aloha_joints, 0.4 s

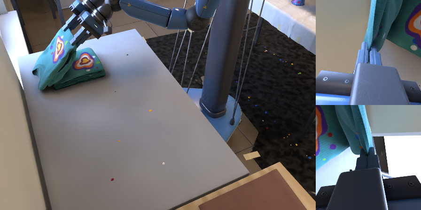R joints -9 -1 105 -7 -49 -77, 607 -150 164, 82 4 -57, 57 -6 82, 5. L joints -35 10 94 -35 -61 -52, 605 -13 176, 82 5 -57, -58 6 -82, 6. Torso joints 708. Base. Camera 744 1024 832, -31 -64 -71, -90 43 0
[-0.610, 0.179, 1.640, -0.619, -1.067, -0.909, 0.07, -0.160, -0.017, 1.837, -0.114, -0.859, -1.347, 0.06, 0.708, 0.000, 0.000, 0.000]

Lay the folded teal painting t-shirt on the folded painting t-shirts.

[-0.626, 0.145, 1.670, -0.630, -1.062, -0.881, 0.05, -0.171, -0.055, 1.863, -0.137, -0.835, -1.332, 0.00, 0.708, 0.000, 0.000, 0.000]
